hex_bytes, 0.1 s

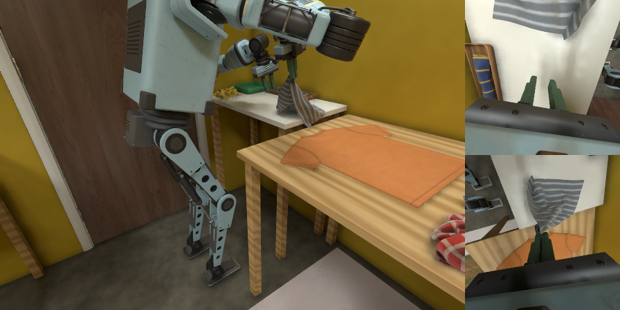R 224 150 963, 21 97 13, 82 -24 52, 2. L 165 241 1179, 25 96 9, -90 26 -35, 25. Base. Camera 1127, -3 44 90, 100 6 0

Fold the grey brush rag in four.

800800800800800800F928908498237637EB7A3C6B800800800
